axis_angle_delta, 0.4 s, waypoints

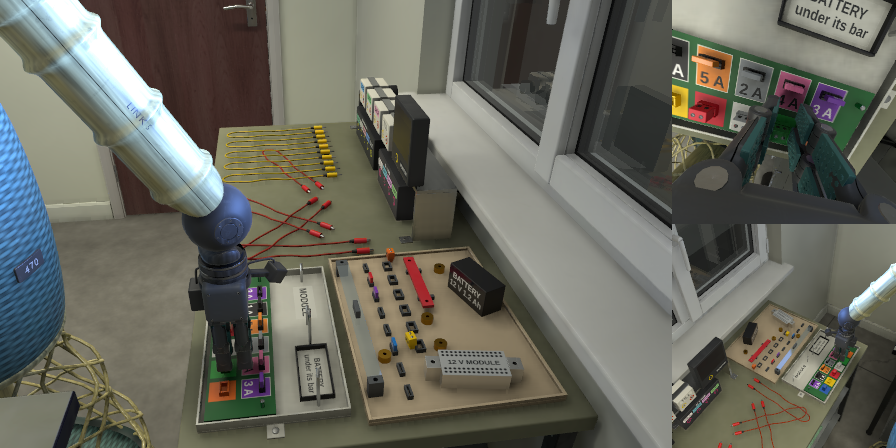R 552 -50 45, 0 0 -100, 31 -95 0, 22. Base. Camera 804 -604 620, -15 84 -51, 98 18 0

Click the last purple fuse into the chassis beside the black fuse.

position: -0.1 0.0 0.6; gripper: 2.8
base: 0.0 0.0 0.0
